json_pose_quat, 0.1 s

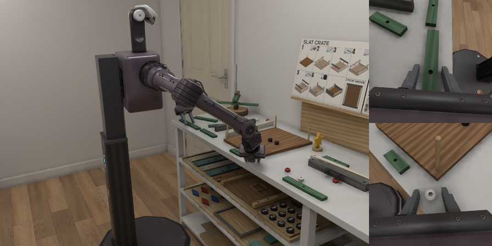R 451 -401 17, 40 58 -71, 83 -56 0, 44. L 399 256 19, 10 -70 -71, -99 -14 0, 44. Base. Camera -336 -1654 668, 33 89 -30, 93 -36 -4
{"right": {"position": [0.451, -0.401, 0.017], "rotation": [0.178, -0.817, -0.433, -0.337], "gripper": 0.044}, "left": {"position": [0.399, 0.256, 0.019], "rotation": [0.252, 0.698, -0.605, 0.288], "gripper": 0.044}, "base": [0.000, 0.000, 0.000]}

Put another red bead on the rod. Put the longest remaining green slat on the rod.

{"right": {"position": [0.451, -0.400, 0.018], "gripper": 0.004}, "left": {"position": [0.399, 0.256, 0.018], "rotation": [0.252, 0.699, -0.605, 0.288], "gripper": 0.004}}
